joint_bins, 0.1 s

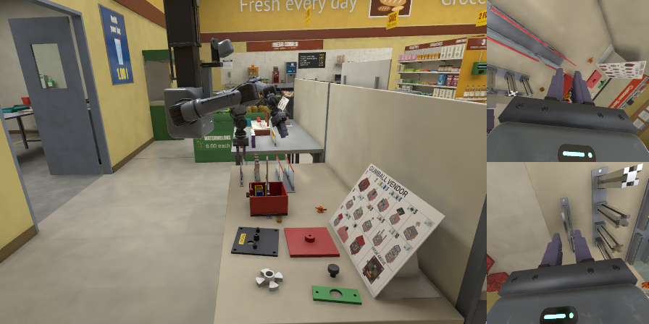R joints 106 -4 -105 119 -69 6 -69, 269 54 136, 0 -1 -100, 98 19 0, 26. L joints 112 39 -104 114 -52 0 28, 526 53 277, 37 -43 -82, 53 -63 57, 20. Torso joints 359. Base. Camera 603 -1495 631, -19 93 -32, 98 19 -3

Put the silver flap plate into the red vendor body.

129 128 127 128 129 128 128 71 128 128 128 128 128 128 128 55 128 128 128 128
